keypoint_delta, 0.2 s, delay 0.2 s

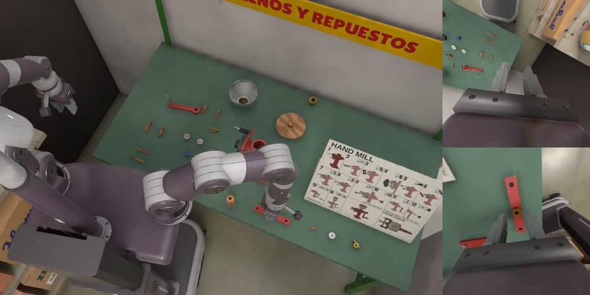R 130 1461 391, 0 100 0, -42 0 -91, 42. L -547 1133 654, 0 100 0, -98 0 18, 34. Base. Camera 1515, -4 91 41, 100 4 0

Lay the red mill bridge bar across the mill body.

R500531499 L500500500500500500500500500 B500500500
